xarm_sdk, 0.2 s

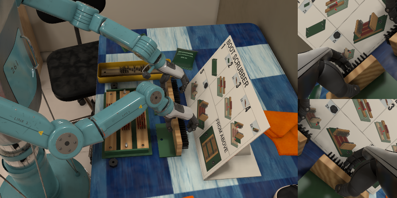R 630 -96 813, 0 0 -100, 100 2 0, 50, tips 15 14 124, 24 80 125, 7 79 125. L 630 96 812, 0 0 -100, -100 1 0, 50, tips 15 -14 124, 24 -79 125, 7 -79 125. Base. Camera 488 -765 1677, 4 69 -73, 100 -7 -2
right.set_servo_cartesian([630.0, -96.5, 812.6, -179.7, 0.1, 90.9])
right.set_gripper_position(444)
right.move_thumb(14.5, 14.4, 124.2)
right.move_index(24.1, 79.6, 125.4)
right.move_middle(6.6, 79.4, 125.4)
left.set_servo_cartesian([630.5, 96.1, 812.4, 179.9, 0.1, -90.5])
left.set_gripper_position(440)
left.move_thumb(15.2, -14.5, 124.3)
left.move_index(23.9, -79.0, 125.5)
left.move_middle(6.7, -79.3, 125.1)
base.move(0.0, 0.0, 0.0)

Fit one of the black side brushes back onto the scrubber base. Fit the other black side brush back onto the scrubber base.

right.set_servo_cartesian([630.0, -96.9, 813.0, -179.8, 0.1, 90.9])
right.set_gripper_position(446)
right.move_thumb(14.6, 14.2, 124.2)
right.move_index(24.1, 79.7, 125.4)
right.move_middle(6.6, 79.2, 125.3)
left.set_servo_cartesian([630.7, 96.1, 812.0, 180.0, 0.1, -90.5])
left.move_thumb(15.3, -14.2, 124.3)
left.move_index(23.9, -79.1, 125.5)
left.move_middle(6.7, -79.4, 125.0)
